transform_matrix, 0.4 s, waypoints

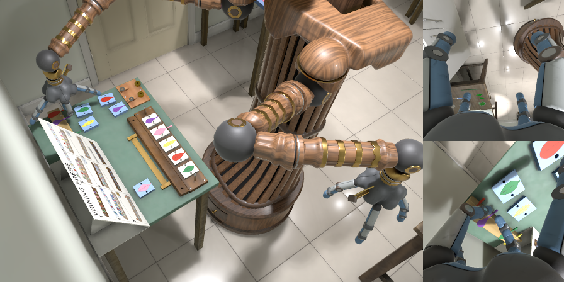R 812 -357 67, 0 0 -100, -10 99 0, 15, tips 0 -17 179, 146 0 158, 0 17 179, -146 0 158. L 148 626 345, 0 0 -100, 68 -74 0, 195, tips 0 110 179, 110 0 179, 0 -110 179, -110 0 179. Camera 831 803 1383, -31 -47 -83, -88 48 6
right matrix: -0.995 -0.104 0.004 0.812 -0.104 0.995 0.001 -0.357 -0.004 0.001 -1.000 0.067; gripper: 0.015; thumb: 0.000 -0.017 0.179; index: 0.146 0.000 0.158; middle: 0.000 0.017 0.179; ring: -0.146 0.000 0.158
left matrix: 0.735 0.678 0.000 0.148 0.678 -0.735 0.001 0.626 0.000 -0.001 -1.000 0.345; gripper: 0.195; thumb: 0.000 0.110 0.179; index: 0.110 0.000 0.179; middle: 0.000 -0.110 0.179; ring: -0.110 0.000 0.179

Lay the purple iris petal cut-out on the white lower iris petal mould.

right matrix: -0.995 -0.105 0.001 0.815 -0.105 0.995 0.002 -0.346 -0.001 0.002 -1.000 0.038; index: 0.145 0.000 0.158
left matrix: 0.735 0.678 0.000 0.148 0.678 -0.735 0.000 0.626 0.000 0.000 -1.000 0.345
